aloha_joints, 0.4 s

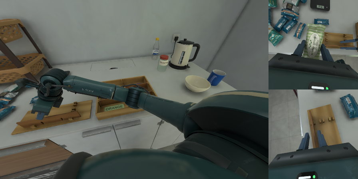R joints 63 -6 -58 75 -121 73 -9, 496 197 1005, 17 62 -77, 96 -27 0, 28. L joints 78 75 -57 96 -88 76 -5, 528 398 1122, 54 -25 -81, -42 -91 0, 52. Torso joints 413. Base. Head -30 42. Camera 102 -42 1347, 64 -37 -67, -50 -87 0
[1.363, 1.306, -0.992, 1.669, -1.538, 1.321, -0.084, 0.48, 1.107, -0.098, -1.007, 1.316, -2.115, 1.275, -0.151, 0.26, 0.413, 0.000, 0.000, 0.000, -0.524, 0.733]

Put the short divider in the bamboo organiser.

[1.363, 1.307, -0.992, 1.669, -1.538, 1.321, -0.084, 0.46, 1.055, -0.087, -1.040, 1.302, -2.138, 1.218, -0.175, 0.26, 0.413, 0.000, 0.000, 0.000, -0.524, 0.733]
